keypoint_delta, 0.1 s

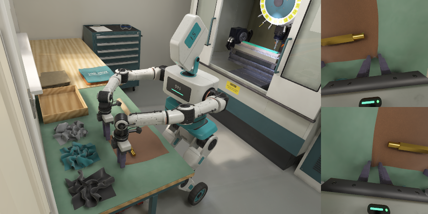R -245 824 1005, 1 100 -2, 50 -3 -86, 29. L -130 824 802, -1 100 2, 50 2 -87, 29. Base. Camera 837, 4 51 86, 100 -8 0

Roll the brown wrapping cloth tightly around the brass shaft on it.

R501501498502500495497500504 L499501502497500506502500497 B500500500
